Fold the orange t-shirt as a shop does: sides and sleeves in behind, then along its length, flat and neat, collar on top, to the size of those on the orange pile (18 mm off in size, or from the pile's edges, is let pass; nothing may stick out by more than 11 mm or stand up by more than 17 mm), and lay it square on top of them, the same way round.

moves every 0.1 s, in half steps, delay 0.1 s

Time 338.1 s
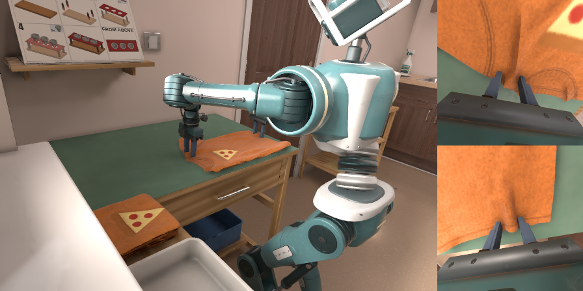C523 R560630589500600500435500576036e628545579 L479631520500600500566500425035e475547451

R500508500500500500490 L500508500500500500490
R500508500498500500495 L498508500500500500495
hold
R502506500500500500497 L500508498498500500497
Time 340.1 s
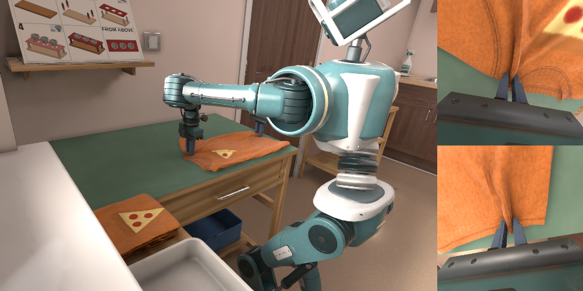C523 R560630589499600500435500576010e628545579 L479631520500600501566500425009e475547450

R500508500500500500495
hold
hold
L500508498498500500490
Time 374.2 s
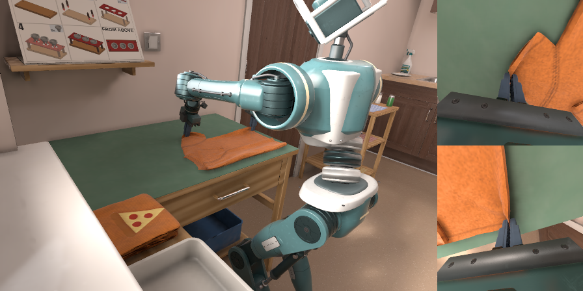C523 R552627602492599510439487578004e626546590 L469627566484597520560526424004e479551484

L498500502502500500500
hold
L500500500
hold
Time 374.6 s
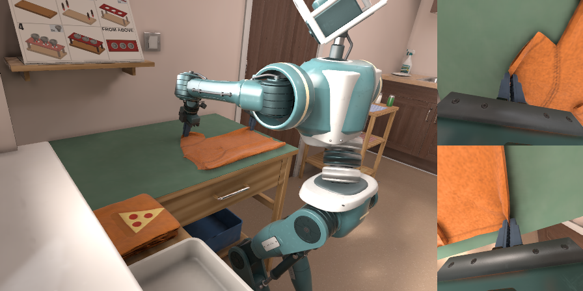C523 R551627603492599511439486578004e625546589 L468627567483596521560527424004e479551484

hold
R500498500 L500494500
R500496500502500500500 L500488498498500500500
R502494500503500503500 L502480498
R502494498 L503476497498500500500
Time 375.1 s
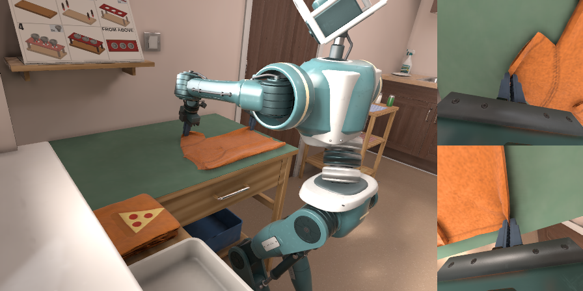C523 R551626603492599511439486578004e625545589 L468626566483596521560527424004e479550484

R502492498503500503500 L506470493497500497500e497474497
R501490496503500503500e504486499 L506464491497500497500e495474495
R503488497505500503500e508486500 L508464491497500497500e495476493
R503488497505500503500 L508466490495498497500e497480493
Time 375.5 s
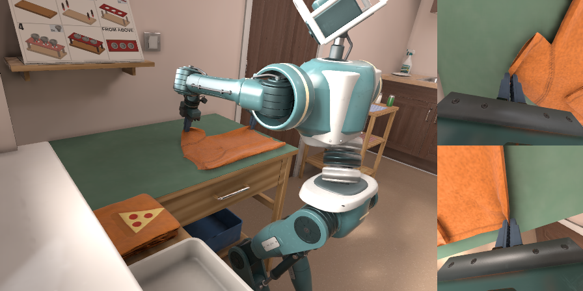C523 R552625602490599513439483578003e627544590 L469620565485597519560524424004e478546483

R503494497503498503500 L509470488
R503494497502500502500 L511470486498500498500
R503492497 L514472483
R505492495 L517472479
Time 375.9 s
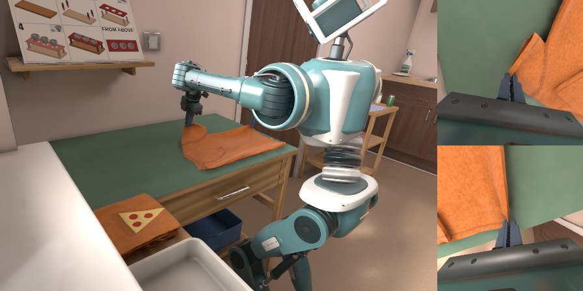C523 R552623602487598516439480577003e629543590 L471613563486598517561522424004e477542481

R506496493 L517474477
R506496493 L520476474498500500500
R506496491 L520478474
R508496491 L522482472
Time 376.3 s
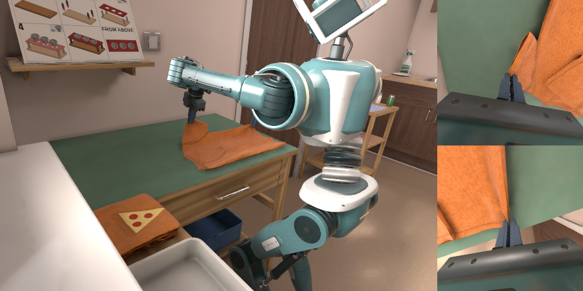C523 R553622600487598516440479577003e630542590 L475607558487598516561521423004e474538476

R508498491502500500500 L523484470502500502500
R508498491503500503500 L525486471503500503500
R508498490503498503500 L525490469503500503500e491482476
R508498491503500503500 L525492469503500503500
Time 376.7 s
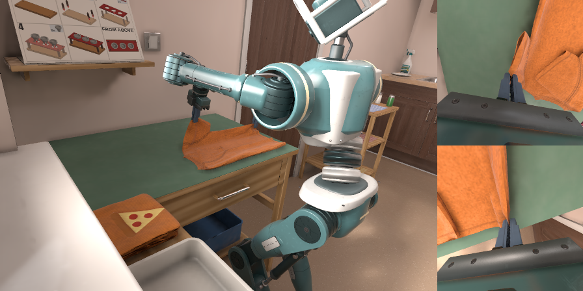C523 R555621598486598517440478577003e632542590 L480604552485597517561523424004e472535471

R506500491503500503500 L526492467503500503500
R506500489505500503500 L526492465503500503500
R508500490505500503500 L526494465503500503500
R508498490505500505500 L528498465505500503500
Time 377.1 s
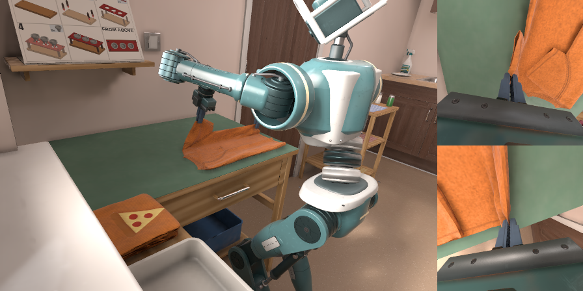C523 R556621596484597520440474576003e635542589 L486602545483597520560526424004e470532465

R508500491507500506500 L528502467507500506500
R508502491509500508500 L528506467509500508500
R510502490510500508500 L526508465510500508500
R510502490510500508500 L528508465510500508500e496498483
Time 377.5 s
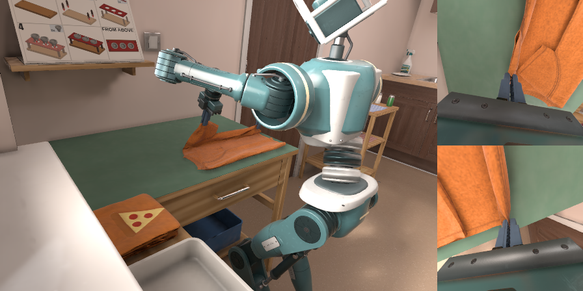C523 R558621594480595525441468574003e638542589 L492602537480595525559532426004e468532460

R508502490511500506500 L526510467510500508500e497494485
R508502491511500506500e511500498 L525510469509500508500e496502489
R506502491509500508500 L523512470509500508500e496508491
R506500493509500508500 L520512474509500506500
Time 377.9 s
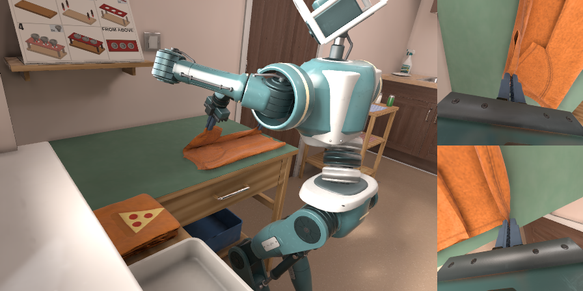C523 R560621592475591533443459571003e642543589 L498604530474591532557541429004e467532456

R506502493509500506500 L520514476507500506500
R506500493507500506500 L519512478507500506500
R506500493507500506500 L517512479507500506500
R506500493507500506500 L515514479507500506500
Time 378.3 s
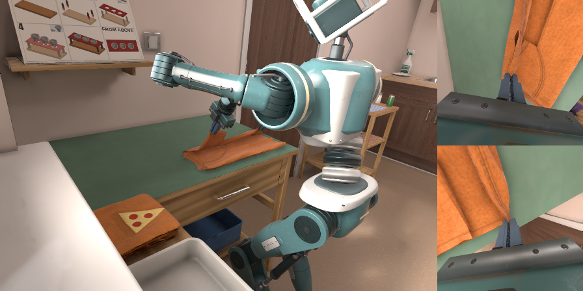C523 R561621590470588538446452569003e644544588 L502607525470588537555548431004e467534456

R503502495507500506500 L514514483507500506500
R503502497505500503500 L511512488505500505500
R502500498503500503500 L508508491503500503500
R502500498 L503504495502500502500
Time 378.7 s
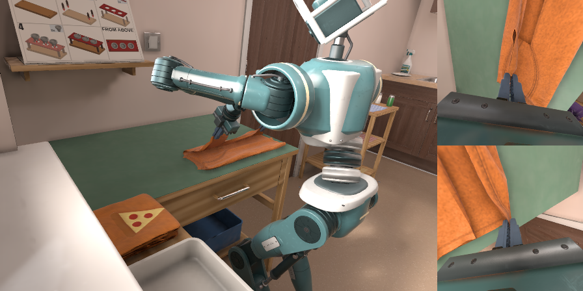C523 R562621589467585542448447566003e645546588 L505609521467585541553553434004e466537456

L503502497
hold
R500500500502500500500
L500500500502500500500
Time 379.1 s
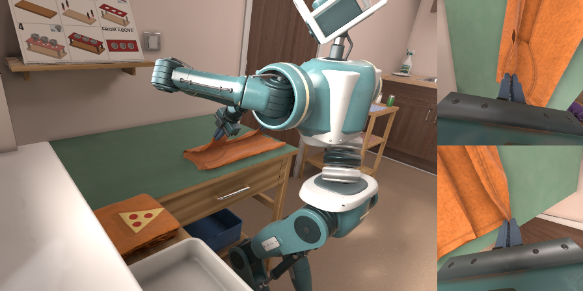C523 R562621589466584542448446566003e646546588 L506610520466584542552554434004e466538457

hold
hold
hold
R500502500 L500506498498500500500
R500502498 L501512496497500497500
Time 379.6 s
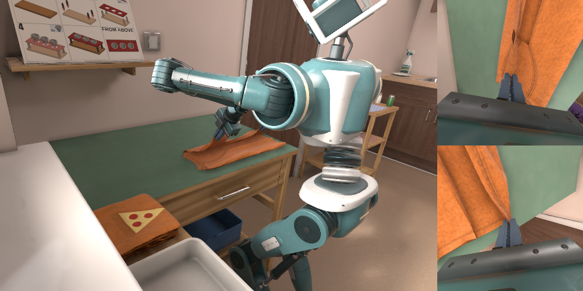C523 R562621589466584543448445566003e646546588 L506610520466584543552555435004e466538457

R500504498502500502500 L504518493497500497500
R501506496503500505500 L506522491495500497500
R503508495505500505500 L508528490495500495500
R505510495505500503500 L508532490493500494500
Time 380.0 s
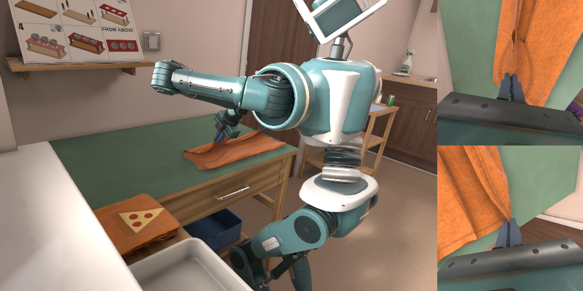C523 R562622589465583544449444565003e646547588 L506613519467585540553552433004e466540457

R505510495505500503500 L506534489493500494500
R505510497507500506500 L506532491495500495500
R503510497507500506500 L506530491495500495500e501510504
R503508495505500505500 L506524493
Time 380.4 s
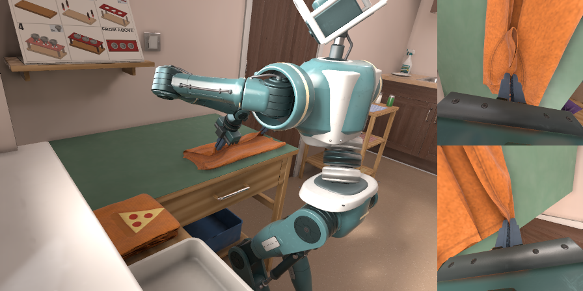C523 R563624588462580547451439562003e647550587 L508620517471588536555547431004e466544457

R503506497503500503500 L505518495497500497500
R502504498503500503500 L503512497
L500506498
hold
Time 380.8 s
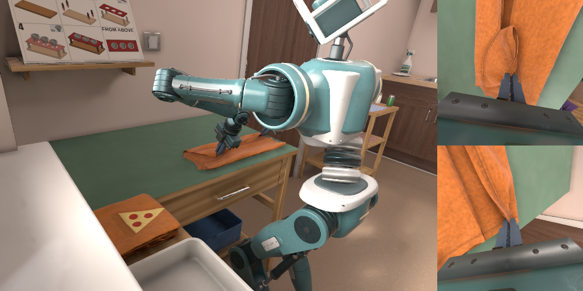C523 R564625587460577550452436560003e647552587 L509624515473590534556544430004e467545458

hold
R503500497 L502500498
R508500491 L505500495
R513500486 L508502491498500500500
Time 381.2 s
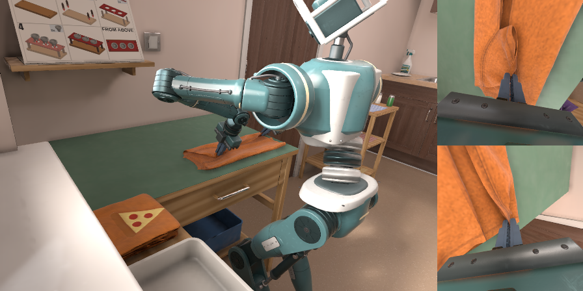C523 R564625586460577550453436560003e648552587 L509625515473590534556544430004e467545458

R514500483 L508502490498500498500
R512500484 L508500491
R511500488 L506500493
L503500497498502500500
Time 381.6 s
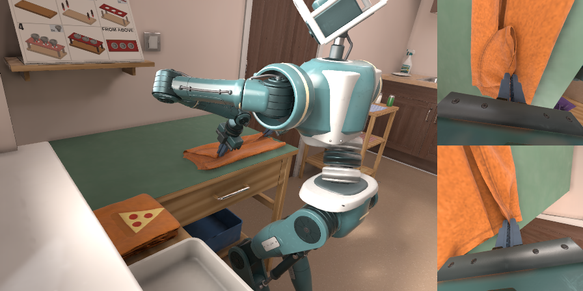C523 R567625583460577550453436560003e649552587 L511625513474590533557543429004e466546458

hold
R500500500 L498500500500500500500
hold
hold
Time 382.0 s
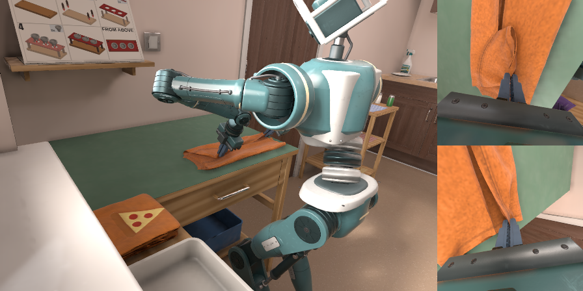C523 R567625583460577550453436560003e650553586 L511625513474591533556542429004e466546458

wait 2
R495500505 L497500503
R492500510502500498500e491494504 L494500507502500500500
R489500514e487490505 L494500511
R489502512 L494502509502500502500
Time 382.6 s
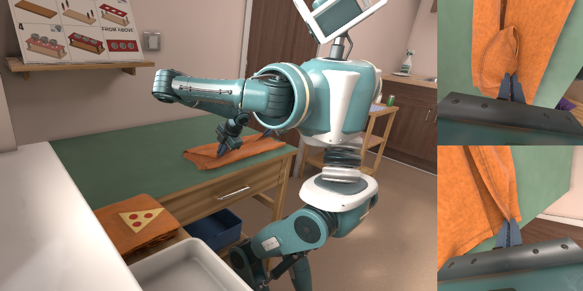C523 R566625584460576551452436560003e649552587 L510625514474590534556543429004e466546458

R492502509 L496502507
hold
L500500500
hold
hold
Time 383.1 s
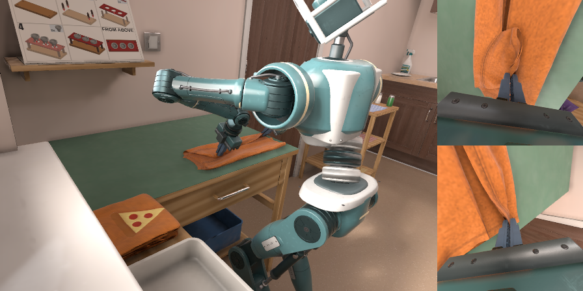C523 R565626585461576551452436560003e647551587 L509625515473590534556544429004e467546459

hold
R500500500500500500521 L500500500500500500520
hold
hold
hold
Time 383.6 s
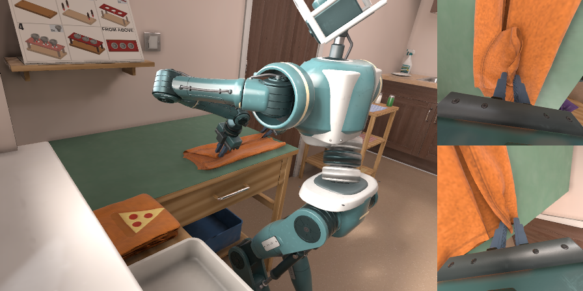C523 R565626585461576551452436560021e647551587 L509625515473590534556544429020e467546458

hold
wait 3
R503500497 L500498498498500498500
R508500493498500500500 L503498495
R510498490496500499500 L506496491497500497500
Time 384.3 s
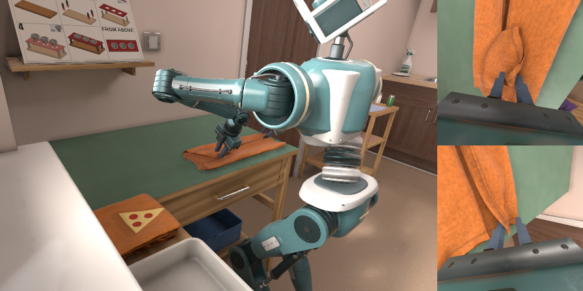C523 R565626585460577551452436560024e647551587 L510625515474590534556543429024e466546458

R511494488497498497500 L509494488493498494500
R514490484497498497500 L509488488491500494500
R514488483495500497500 L511484486491500494500
R514486483495500497500 L509482488491500492500
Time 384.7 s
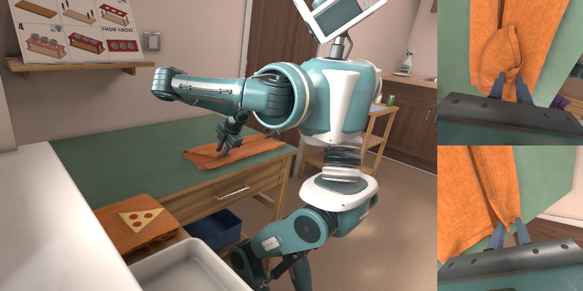C523 R568624582461579548451438561024e650551587 L511623512477593529558537427024e466544457

R514484484493500496500 L506480489491500492500
R511480486488500491500 L504478493490500492500
R509474488483500486500 L503474495488500491500
R506470489479500483500 L503470497486500489500
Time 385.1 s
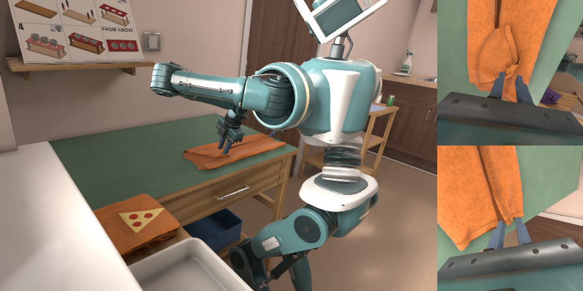C523 R571620579465584542448445565024e652548586 L513618510482596523560529425024e466541456

R506464489478500481500 L503466497486500489500e500468492
R506458491478500481500 L501464496486500489500
R506454491477500483500 L499462496486500489500
R504456493479500483500 L499464496488500491500
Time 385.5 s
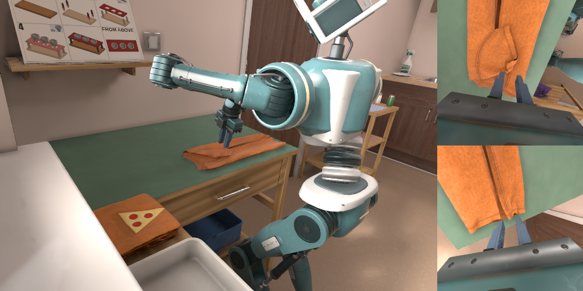C523 R572612577477593528442464573024e652541586 L513611509490599513561516423024e466535454

R502462492483500486500 L498466498491500492500
R501472494488500489500 L498474498493500494500
R501480496491500494500e496482499 L500482498495500497500
R500488498495500497500 L500490500
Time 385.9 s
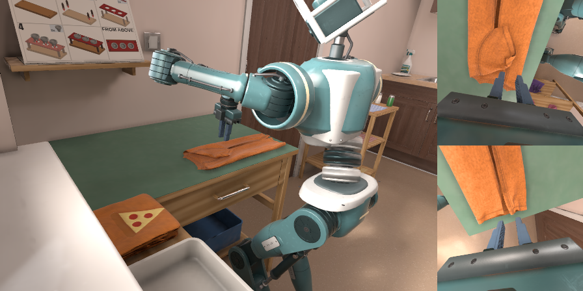C523 R572605576486597517439477576024e651537586 L513605509495600507562508422024e466531452

hold
hold
L500502500
hold
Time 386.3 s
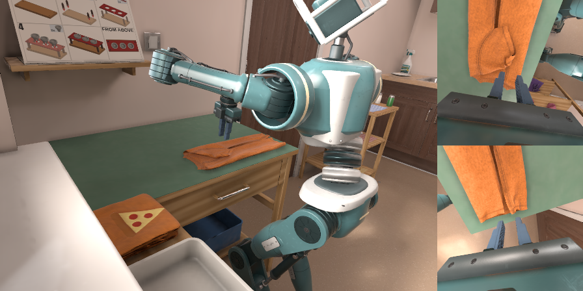C523 R572604575487598516439479576024e650535586 L513604509495600506562508422024e466531452

hold
R497504505500500500482 L497504505500500500483
R494508511 L493508513
R490514516 L490512520502500500500
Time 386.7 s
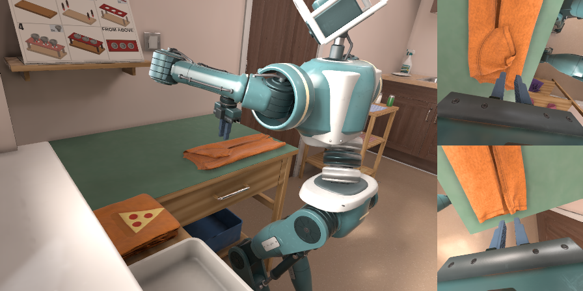C523 R572604576487598516439479576014e650535586 L512604510495600506562508422015e466531452

R490516518498500498500 L489516524503500503500
R487520524 L488522528503500503500
R486524526 L485526532505500503500e506504522
R487526524498502500500 L485526530505500505500e502506519
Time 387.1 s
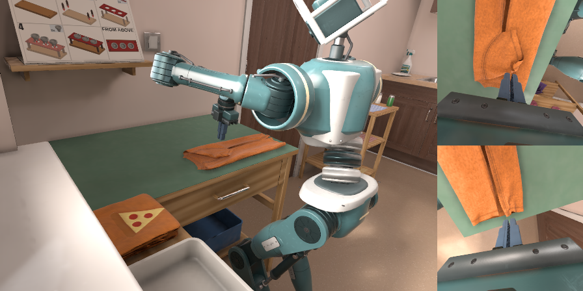C523 R570608581488598515439481576003e648536587 L510608515494600508562510422004e466533455

R490524520 L489526524505500505500e503512517
R493524515498500498500 L492528519505500505500e501514515
R494524511 L493530513505500503500
R497522505 L498530508505500503500
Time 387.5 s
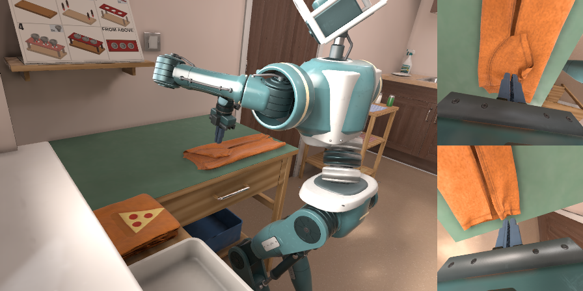C523 R568613584489598514439482577003e645538588 L507614520490599512561515422004e467535459

R502526502 L502534502503500503500
R502524500 L502534498503500503500
R500524498 L503534497503500503500
R500522498 L505528495503500503500
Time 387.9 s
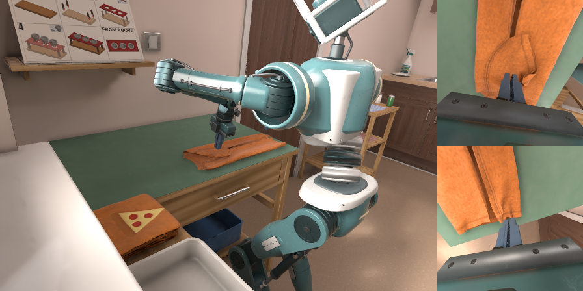C523 R568619585489598514439482577003e643540588 L508621520489598514561518423004e467539460

R502520498 L506522493503500503500
R505518497498500500500 L509514488
R505516495497500497500 L514506483
R506514493 L517502477
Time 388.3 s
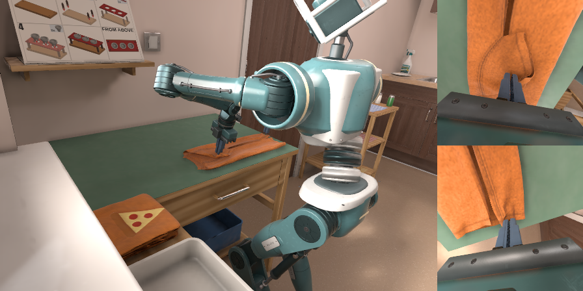C523 R568623584489599513439483577003e643542588 L509625518487598516561520423004e467542461

R506512491497500497500 L520504474
R506512491497500497500 L520504474498500500500
R506512493497500497500 L517504477497500497500e500496500
R506510493497500497500 L514504481495500495500
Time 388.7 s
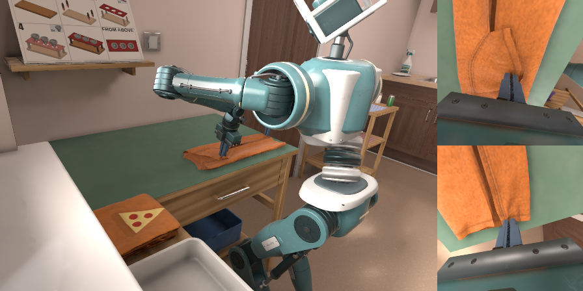C523 R569625583492599511438486578003e642543588 L513626513488598515561520423004e467543460

R504508493497500497500 L514504483495500495497
R503508495497500497500 L514504484495500497503
R503506497497500497500 L511504488497500497500
R503504497 L508502491497500497500
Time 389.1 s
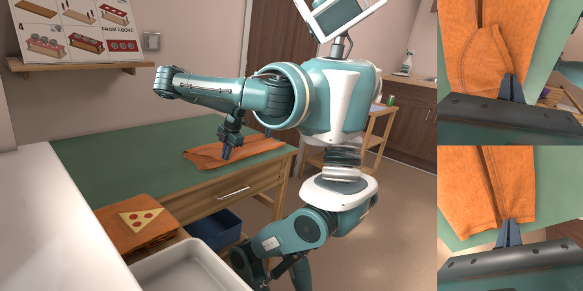C523 R570627581494599508438490578003e642544589 L516627509490599512561515422004e467543460

R503504497498500498500 L506502493
hold
hold
hold
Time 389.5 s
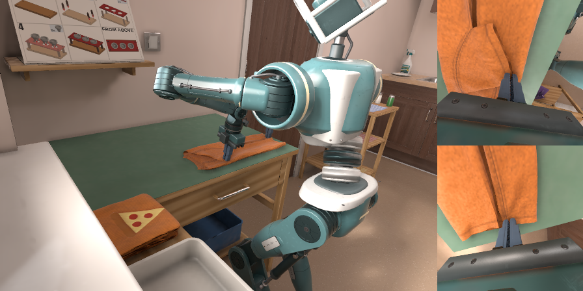C523 R571628581495600507438491578003e641544589 L517627508491599511562514422004e467544460

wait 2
R500502500 L500502500
R500504500 L500504500
R500504500 L500506500
R500504500 L500504502500500500497
R500504500 L500504502
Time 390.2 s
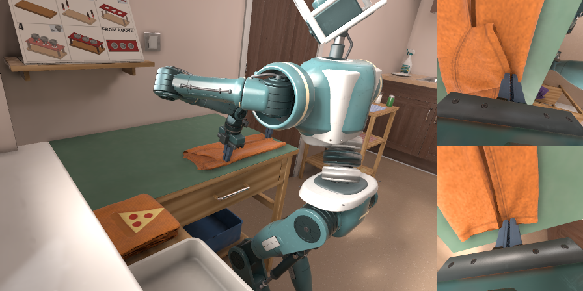C523 R571628581495600507438491578003e641544589 L517628508491599511562514422003e467544460

R500506502 L500504500500500500506
L498504500
hold
hold
hold
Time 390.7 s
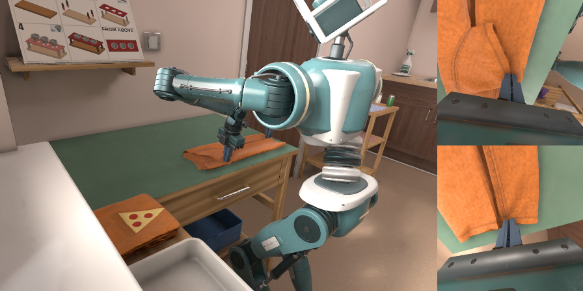C523 R571629581495600507438491578003e641545589 L517629508491599511562514422002e467545460

hold
R500492498 L500490500498500498500
R501480496498500500500 L500478498497500497500
R502464492496500499500 L498464498495500497500
R502454490497500497500 L498454498493500494500
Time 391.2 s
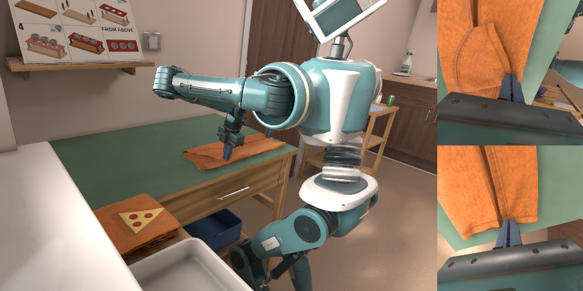C523 R571626580495600506438492578003e641544589 L517626508493599509562512422002e467543459

R504448491497500497500 L497450497493500494500
R504450491497500497500 L497452497493500494500
R501458494497500497500 L498460498493500494500
R501470494 L498472500
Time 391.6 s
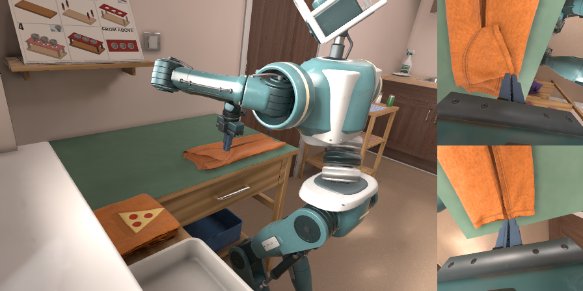C523 R571616579497600504438495578003e644540588 L516615508497600504562505422002e466538456

R500484498498500500500 L500486500498500498500
hold
L500500500
hold
